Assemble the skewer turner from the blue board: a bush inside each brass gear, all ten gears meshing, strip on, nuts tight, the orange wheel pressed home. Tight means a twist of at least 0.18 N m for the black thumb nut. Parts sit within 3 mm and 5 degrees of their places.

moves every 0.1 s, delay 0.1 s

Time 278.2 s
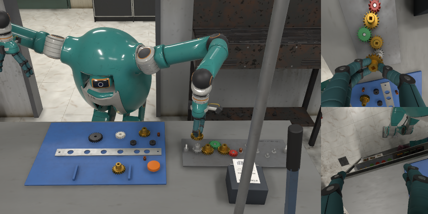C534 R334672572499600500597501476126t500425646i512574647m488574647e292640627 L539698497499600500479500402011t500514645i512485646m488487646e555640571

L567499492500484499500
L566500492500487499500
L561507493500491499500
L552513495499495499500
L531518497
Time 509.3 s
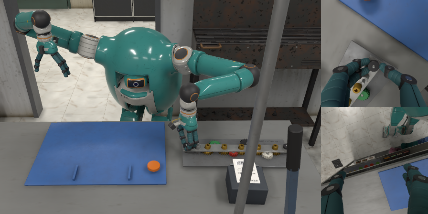C534 R375672572499600500597501475126t500425646i512574647m488574647e333640628 L522711494500600500453500588020t500519646i512481647m488482647e583658536

L500500500500522500500t500489495i500507497m500507497
L500500500500524500500t500483493i500512496m500510496e500497500
Re500503498 L500500500500525500500i500512495m500510496
L500499499500525500500t500484494i500512496m500510496
L500499499500525500500
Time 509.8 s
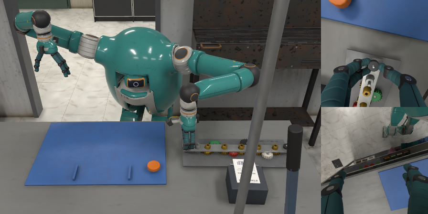C534 R375672572499600501597501475126t500425646i512574647m488574647e333641627 L522711495500600500492500600015t500517645i512483646m488485646e583659536

L500499499500524500500
L500499500500524500500e500498500
L499499500500518500500
L499499499500512500500
L499499499500509501500
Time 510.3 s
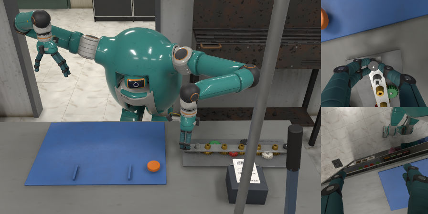C534 R375672572499600500597501475126t500425646i512574647m488574647e333640627 L522711494501600501530499595015t500516645i512483646m488485646e583659536

L499499500499509501500
L499499500499509500500
L499499500500509500500
L498499499500509500500
L498499500500509500500
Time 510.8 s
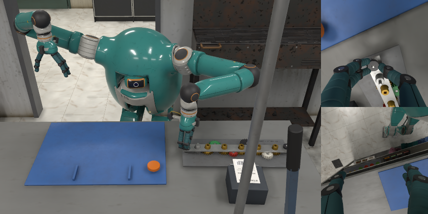C534 R375672572499600500597501475126t500425646i512574647m488574647e333640627 L522711494500600500544500590015t500517645i512483646m488485646e584659537

L498499500500509500500
L498499500500509500500
L500500500500497500500
hold
hold
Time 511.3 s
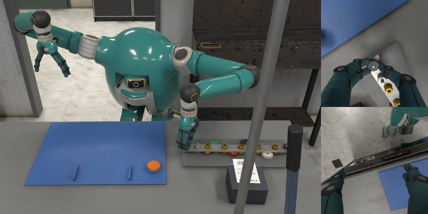C534 R375672572499600500597501475126t500425646i512574647m488574647e333640627 L522711494500600500549499587015t500516645i512483646m488485646e584659537

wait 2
Lt500491497i500507498m500505499
Lt500499500i500501500m500501500
Lt500501500i500499500m500499500
Lt500503500i500498500m500497500
Lt500503500i500496500m500496500
Lt500507500i500493500m500492500
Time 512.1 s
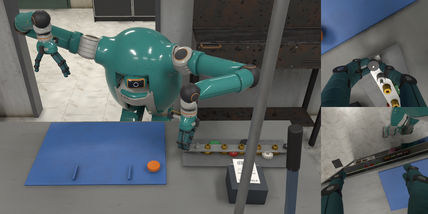C534 R375672572499600500597501475126t500425646i512574647m488574647e333640627 L522711494500600500549499587021t500520646i512480647m488483646e584659537

Lt500515500i500484500m500482500
Lt500515500i500487500m500483500
Lm500488500
hold
Lm500499500
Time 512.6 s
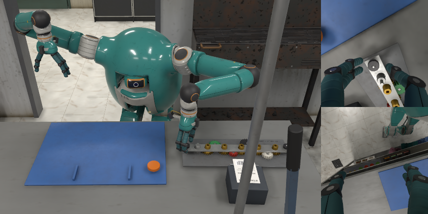C534 R375672572499600500597501475126t500425646i512574647m488574647e333640627 L522711494500600500549499587053t500536646i512465647m488465646e584659537

hold
L500498500
L500494500
L499487499500495500500
L497479498500484500500
L491478494500474500500
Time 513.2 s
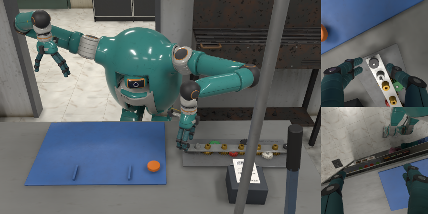C534 R375672572499600500597501475126t500425646i512574647m488574647e333640627 L522705494500600501539499592054t500536646i512465647m488465646e583658536

L483483487500466500500
L476490482500462500500
L473495480499461500500
L473498480499460500500e475502480
L473500480499460500500
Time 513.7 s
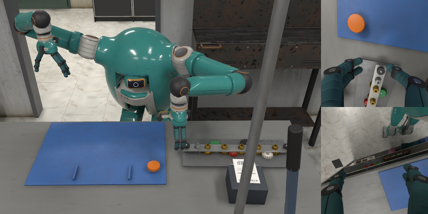C534 R375672572499600500597501475126t500425646i512574647m488574647e333640627 L510700485500600501471499596054t500536646i512465647m488465646e571660525

L473500480499460500500
L473500480500460500500
L473500480499460501500
L472501480499460500500
L475504482499463500500
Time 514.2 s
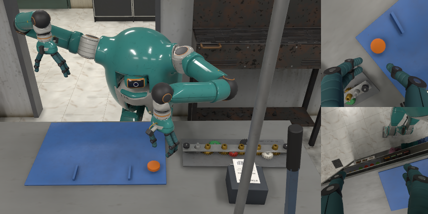C534 R375672572499600500597501475126t500425646i512574647m488574647e333640628 L495700474500600501414500551054t500536646i512465647m488465646e554661515

L478509485499468500500
L485513489499477501500
L493513495499488501500
L499509499
L501504500500500500500
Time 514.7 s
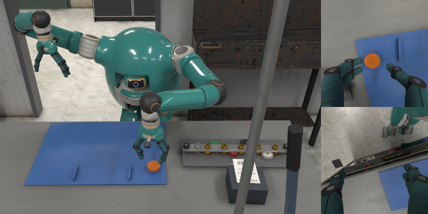C534 R375672572499600500597501475126t500425646i512574647m488574647e333640628 L488706470500600500402500518054t500536646i512465647m488465646e547664513

hold
L500500500
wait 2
L501504501
L502510502
L503514503
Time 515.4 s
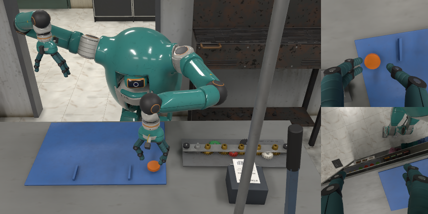C534 R375672572499600500597501475126t500425646i512574647m488574647e333640628 L488707470500600500402500518054t500536646i512465647m488465646e548665513

L502514502
L501513501500499500500
L501511501
L500508501
L500505500
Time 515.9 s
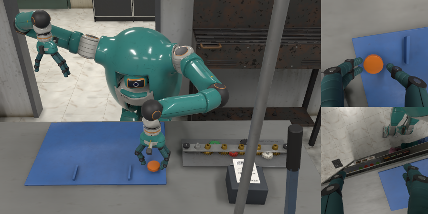C534 R375672572499600500597501475126t500425646i512574647m488574647e333640628 L489714471500600500401500517054t500536646i512465647m488465646e550668514

hold
hold
hold
Lt500495500i500505500m500505500
hold
Lt500494500i500505500m500505500
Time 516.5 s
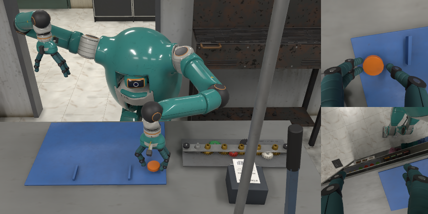C534 R375672572499600500597501475126t500425646i512574647m488574647e333640628 L489715471500600500401500517048t500533646i512468647m488468647e550668514

Lt500494500i500506500m500505500
Lm500505500
Lt500496499i500503499m500502500
Lt500489496i500508497m500507498
Lt500481494i500514496m500513497
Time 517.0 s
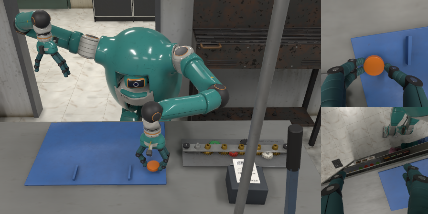C534 R375672572499600500597501475126t500425646i512574647m488574647e333640628 L489715471500600500401500517040t500529646i512471647m488471647e550668514

Li500515496m500514496
Lt500481494i500515496m500514496
hold
Lt500482494
hold
L500497500
L500492500
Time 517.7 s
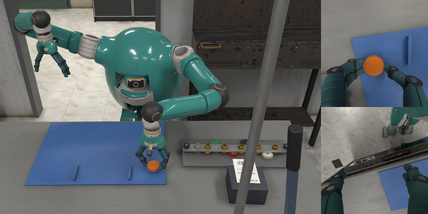C534 R375672572499600500597501475126t500425646i512574647m488574647e333640628 L489715471500600500401500517038t500528645i512472646m488472646e550668514

L500483500500494500500
L500473500500484500500
L505466502500475500500
L512466507500469500500e510475505
L522474512500465500500e521475510
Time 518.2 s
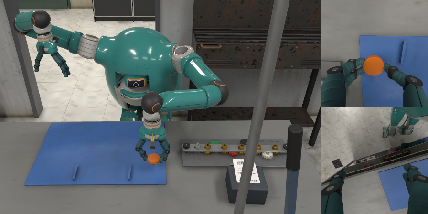C534 R375672572499600500597501475126t500425646i512574647m488574647e333640628 L491702471500600500400500490038t500528645i512472646m488472646e551660514

L530485516500463500500e532484516
L535495519500464501500
L536499520501464501500
L536500520501464500500
L535500519501464500500
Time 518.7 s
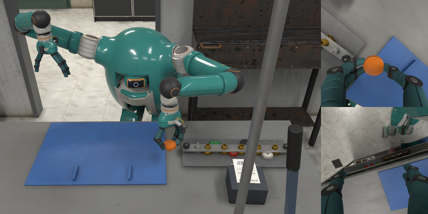C534 R375672572499600500597501475126t500425646i512574647m488574647e333640628 L508697481500600499429500430038t500528645i512472646m488472646e569655525

L536500520501463500500
L537501520500464500500
L535501519500467500500
L533503517501472500500
L524506513501480500500
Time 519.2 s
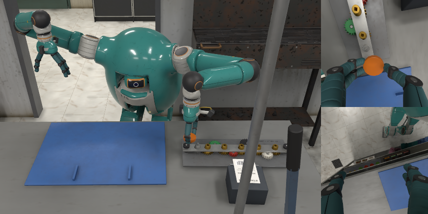C534 R375672572499600500597501475126t500425646i512574647m488574647e333640628 L527697491500600499486499401038t500528645i512472646m488472646e585650541

L513509507
L504508502500498500500
hold
hold
hold
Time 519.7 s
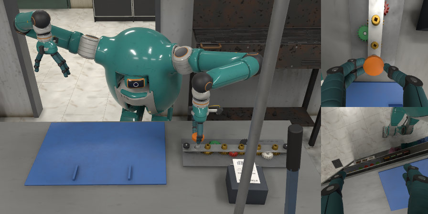C534 R375672572499600500597501475126t500425646i512574647m488574647e333640627 L532700494500600499499499400038t500528645i512472646m488472646e588649544

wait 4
L500501500
L500504500
L501506501501500500500
L501506501
L500505500
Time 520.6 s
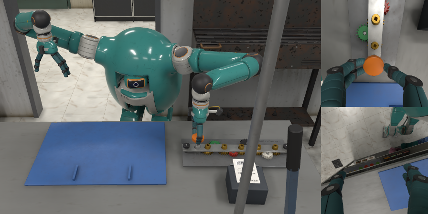C534 R375672572499600500597501475126t500425646i512574647m488574647e333640627 L533702494500600500498500400038t500528645i512472646m488472646e588650544

L500505500
L500506500
L500509500
L500511500
L501513500t500482494i500516496m500515496
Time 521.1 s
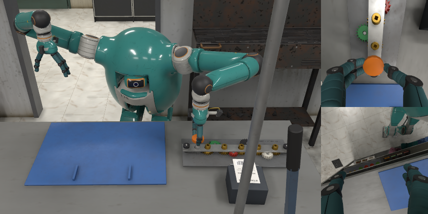C534 R375672573499600500597501475126t500425646i512574647m488574647e333640628 L532703494500600499499499400038t500527645i512471646m488472646e588650544

L501515500
L500501499500500500500
L501500499501500500500
hold
hold
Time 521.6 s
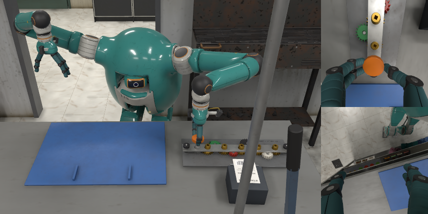C534 R375672572499600500597501475126t500425646i512574647m488574647e333640627 L533703494500600500499500400038t500527644i512471646m488472646e588650544

Lt500480494m500514497
hold
hold
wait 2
L500502501
L500504501
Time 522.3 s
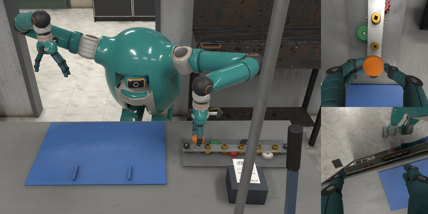C534 R375672572499600500597501475126t500425646i512574647m488574647e333640627 L533703494500600500499500400038t500527645i512471646m488472646e588650544

L500505500
L500506500
L500506500
L500507500
L500509500
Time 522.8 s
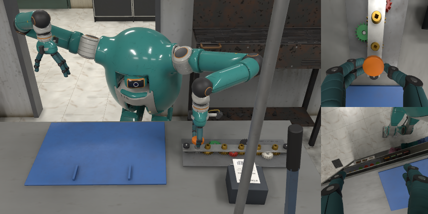C534 R375672573499600500597501475126t500425646i512574647m488574647e333640628 L532705494500600500499500400038t500527645i512471646m488472646e588651544

L500511500
L501511500
hold
hold
L500504500
